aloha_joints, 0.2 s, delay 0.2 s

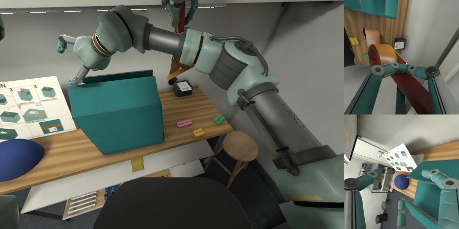R joints 103 -7 -80 74 -104 48 1, 516 320 1192, 24 84 -48, -14 -47 -87, 99, tips 0 -57 147, 49 29 146, -50 29 147. L joints 140 0 -116 61 -89 89 79, 607 -20 1300, 57 -3 -82, 52 79 34, 14, tips 0 14 143, 7 7 137, -17 -13 146. Torso joints 337. Base. Head 0 45. Camera 109 1 1374, 71 0 -71, 0 -100 0
[2.449, 0.002, -2.020, 1.056, -1.554, 1.560, 1.378, 0.10, 0.000, 0.014, 0.143, 0.007, 0.007, 0.137, -0.017, -0.013, 0.146, 1.805, -0.117, -1.398, 1.289, -1.814, 0.839, 0.012, 0.69, 0.000, -0.057, 0.147, 0.049, 0.029, 0.146, -0.050, 0.029, 0.147, 0.337, 0.000, 0.000, 0.000, 0.001, 0.782]

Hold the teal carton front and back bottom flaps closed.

[2.449, 0.003, -2.018, 1.054, -1.553, 1.561, 1.376, 0.10, 0.001, -0.003, 0.134, -0.015, 0.006, 0.121, 0.014, 0.022, 0.108, 1.799, -0.119, -1.520, 1.467, -2.235, 0.861, 0.555, 0.37, 0.000, -0.036, 0.144, 0.023, 0.013, 0.142, -0.024, 0.013, 0.142, 0.337, 0.000, 0.000, 0.000, 0.002, 0.781]
